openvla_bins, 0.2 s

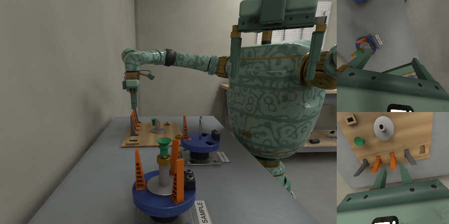R -156 -30 924, 1 97 24, 7 24 -97, 36. L 181 -72 361, 0 97 24, 83 13 -55, 110. Base. Camera 330, 0 -97 -24

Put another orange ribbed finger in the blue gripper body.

127 135 131 127 128 129 83 128 128 128 128 128 128 255 128 128 128
